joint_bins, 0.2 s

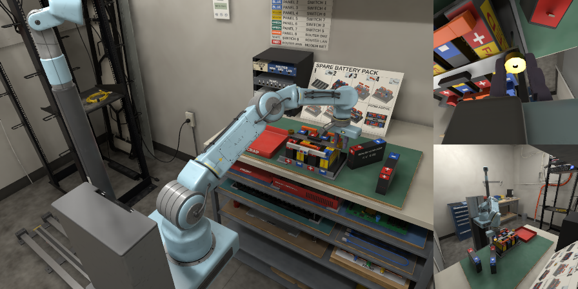R joints 7 63 -36 49 6 90 -50, 707 -235 131, 0 0 -100, -19 -98 0, 25. Torso joints 581. Base. Camera -374 -525 836, 64 54 -54, 60 -80 -9

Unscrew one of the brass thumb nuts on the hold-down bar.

134 121 150 135 112 118 55 0 128 128 128 128
